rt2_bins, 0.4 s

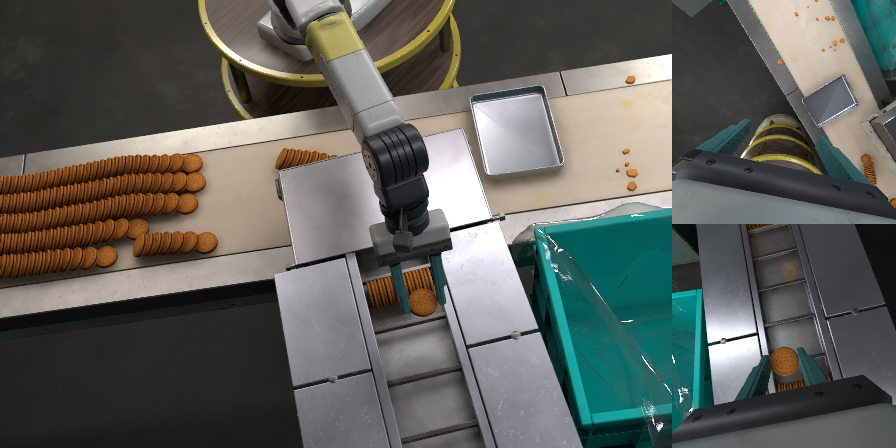R 719 -577 1062, 29 -23 -93, -62 -78 0, 45. L 511 79 1188, 0 0 -100, 0 -100 0, 110. Camera 1201 -1091 2358, -44 35 -83, 76 64 -13

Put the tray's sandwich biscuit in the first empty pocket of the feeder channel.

0 139 95 114 128 128 127 157 128 128 128 128 128 128 0
